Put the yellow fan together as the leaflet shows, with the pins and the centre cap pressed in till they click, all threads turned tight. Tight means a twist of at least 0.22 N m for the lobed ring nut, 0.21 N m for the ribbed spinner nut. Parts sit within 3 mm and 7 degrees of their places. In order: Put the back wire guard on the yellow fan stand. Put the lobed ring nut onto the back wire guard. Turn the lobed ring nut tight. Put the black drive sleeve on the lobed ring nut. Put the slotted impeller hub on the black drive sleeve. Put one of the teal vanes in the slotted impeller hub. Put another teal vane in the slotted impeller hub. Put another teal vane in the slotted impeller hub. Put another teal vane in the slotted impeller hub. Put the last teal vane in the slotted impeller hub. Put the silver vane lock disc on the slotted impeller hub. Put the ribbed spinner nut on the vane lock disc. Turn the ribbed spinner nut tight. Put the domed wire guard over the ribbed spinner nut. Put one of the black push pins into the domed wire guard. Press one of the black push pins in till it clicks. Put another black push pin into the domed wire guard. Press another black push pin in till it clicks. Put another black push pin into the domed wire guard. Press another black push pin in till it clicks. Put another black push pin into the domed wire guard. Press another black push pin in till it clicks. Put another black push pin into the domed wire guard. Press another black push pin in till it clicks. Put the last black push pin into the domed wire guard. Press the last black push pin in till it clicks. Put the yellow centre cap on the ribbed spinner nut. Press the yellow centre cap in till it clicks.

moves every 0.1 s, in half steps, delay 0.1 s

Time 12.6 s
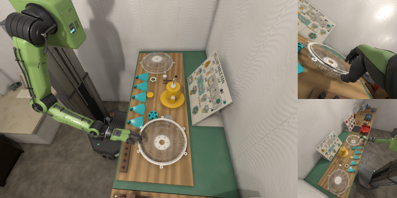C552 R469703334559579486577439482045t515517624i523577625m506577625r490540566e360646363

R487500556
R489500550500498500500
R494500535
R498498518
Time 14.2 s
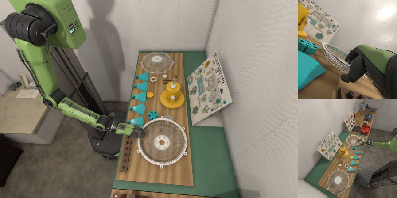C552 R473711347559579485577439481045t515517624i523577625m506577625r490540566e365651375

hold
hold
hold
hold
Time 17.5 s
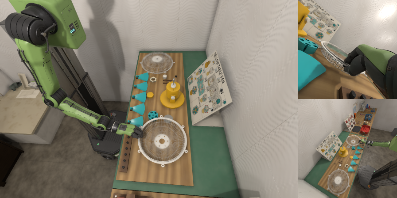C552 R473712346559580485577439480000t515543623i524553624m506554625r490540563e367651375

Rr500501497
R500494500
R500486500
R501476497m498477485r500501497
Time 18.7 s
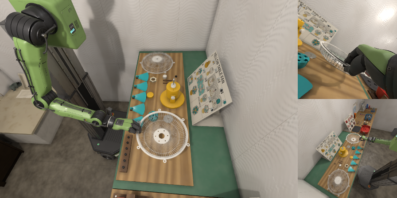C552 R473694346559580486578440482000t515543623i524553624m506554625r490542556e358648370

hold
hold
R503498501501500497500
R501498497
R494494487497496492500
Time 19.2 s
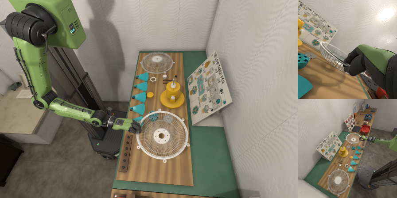C552 R473694346559580487578439482000t515543623i524553624m506554625r490542556e358648370

R484488475495492489500
R471478455492488484500
R461472437491482482500
R454466425490476480500
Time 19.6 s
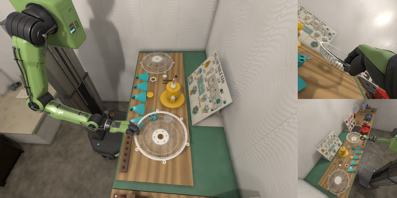C552 R470691340565575488574434488000t515543623i524553624m506554625r490542556e355644363

R450462420491472482500
R448458420493472485500
R448456420495472489500t508539474m498476484r500501500
R446454421496472493500
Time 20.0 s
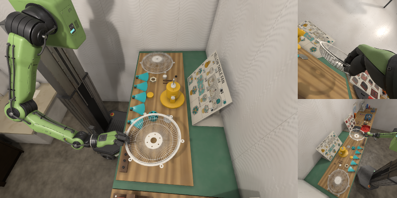C552 R459683324574567497567426507000t515543623i524553624m506554625r490542556e350632343

R445452423498474497500
R445450423499476498500
R444448424500478500500
R443448427501482504500
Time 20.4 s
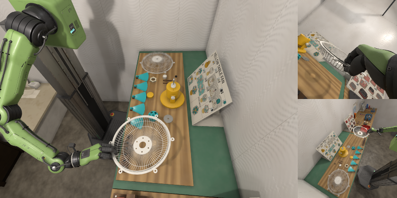C552 R448673307575565511563425521000t515543623i524553624m506554625r490543556e351617328

R443448430502484506500
R443446430500488507500
R443444430501490509500
R442442433502494511500
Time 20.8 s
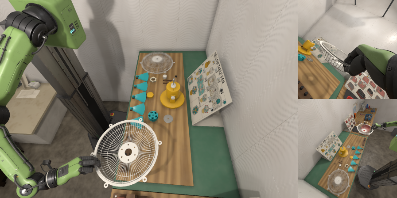C552 R435662292569569520563428529000t515543623i524553624m506554625r490543556e354605319

R441442436502496511500
R443446442501498509500
R448450450499500510500
R462462463500502507500i494479489m498476483
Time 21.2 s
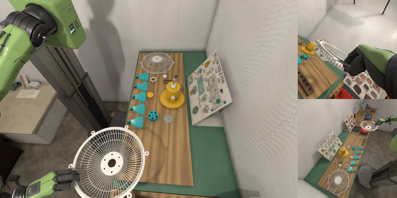C552 R422650277562575523568434530000t515543623i524553624m506554625r490543556e358596314

R476474478501502504500
R489488490
hold
hold
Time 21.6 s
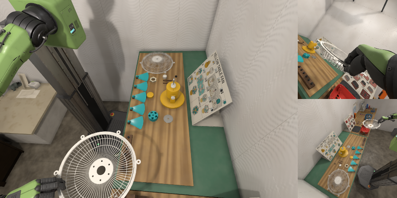C552 R416645271559578522572437530000t515543623i524553624m506554625r490543556e359592312

hold
hold
hold
R501498502
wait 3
R499498503502500499500 B500500505
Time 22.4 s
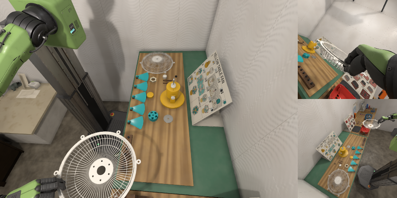C552 R417645271559578522572437530000t515543623i524553624m506554625r490543556e359592312

B500500513
B500500523
R504498502 B500500532
B500500541
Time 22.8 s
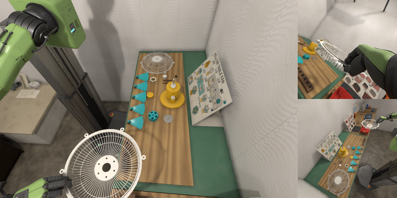C552 R424645273558578525570437533000t515542623i524553624m506554625r490543556e363592312

R504498502 B500500549
B500500557
R502498504 B500500564
Rt508539475m497475483 B500500569
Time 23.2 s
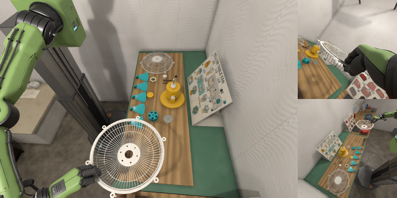C552 R448645283553578533565437543000t515542623i524553624m506554625r490543556e381592312

B500500573
R501498502 B500500578
B500500580
B500500582
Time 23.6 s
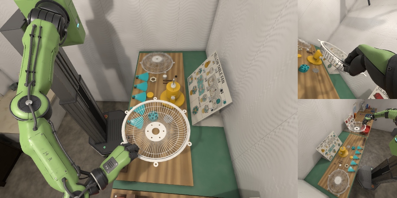C552 R481645303545578544554437556000t516542623i524553624m507553625r490543556e407592316

B500500583
B500500583
B500500581
B500500579
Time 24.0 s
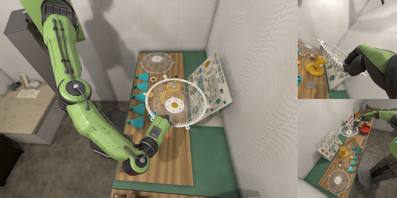C552 R507645329534578553540437567000t516542623i524553624m507553625r490543556e436592327

B500500576
B500500570
B500500564
B500500559
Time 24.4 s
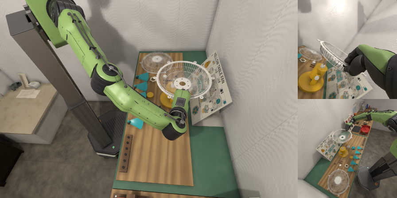C552 R529645365520578559522437575000t516542623i524553624m507553625r490543556e459592344

B500500552
B501500544
R498498499 B501500534
Rt507539475m497475482 B500500525
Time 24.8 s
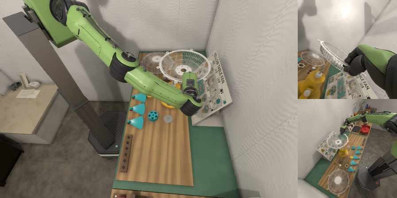C552 R538645387512578562512437577000t516542623i524553624m507553625r490543556e472592358

R497498496 B499500516
B499500507
R496498495 B492500504
B478500507
